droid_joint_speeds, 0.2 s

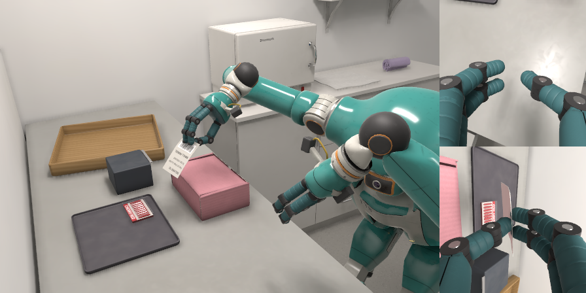R joints 3 100 63 133 -108 72 -121, 510 -337 192, 84 0 -54, 54 -4 84, 0, tips 0 -9 144, 12 6 146, -12 5 146. L joints 106 49 -25 98 -89 94 -116, 552 21 168, 17 -61 -78, -97 2 -23, 17, tips 0 18 145, 12 -17 147, -12 -17 146. Torso joints 293. Base. Camera 1054 427 598, -58 -70 -42, -75 66 -5

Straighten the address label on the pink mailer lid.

[-0.01, 0.01, -0.01, -0.01, 0.00, -0.01, 0.00, 1.00, 0.000, 0.000, 0.000, 0.000, 0.000, 0.000, 0.000, 0.000, 0.000, 0.00, 0.00, 0.00, -0.02, 0.00, 0.00, -0.01, 0.86, 0.000, 0.000, 0.000, 0.000, 0.000, 0.000, 0.000, 0.000, 0.000, 0.000, -0.010, 0.120, -0.53]
